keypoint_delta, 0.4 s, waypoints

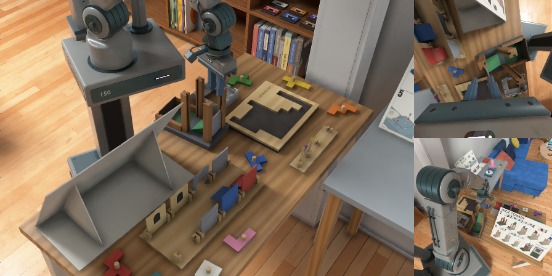R 35 864 1067, 0 100 -1, -64 0 77, 24. Base. Camera 1079, 1 71 71, 100 -1 0

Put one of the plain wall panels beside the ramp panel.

R503500478480499490519500509
